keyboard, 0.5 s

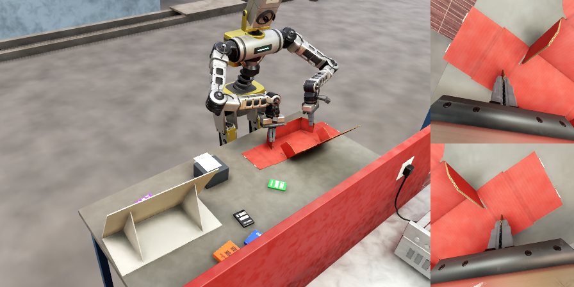R 317 1052 1494, 7 98 -21, -97 2 -23, 2. L 550 1051 1652, 17 98 -14, -57 -2 -82, 2. Base. Camera 1117, 2 59 81, 100 -3 0

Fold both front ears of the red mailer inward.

R> d32 f1 w21 q39 j2 x2 L> a32 f1 s22 i2 e39 l1 x2
